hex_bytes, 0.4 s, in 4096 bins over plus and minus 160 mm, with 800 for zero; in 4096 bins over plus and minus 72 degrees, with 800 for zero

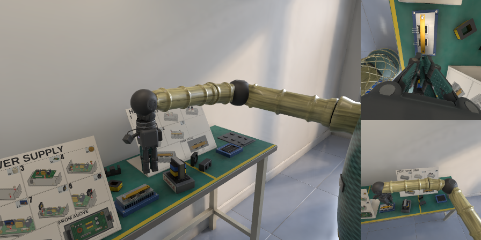R -116 438 758, 2 100 -3, -39 3 92, 8. Base. Camera 566, -1 33 94, 100 2 0

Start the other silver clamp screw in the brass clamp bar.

80A7FC84C7F68057DBFF7800800800
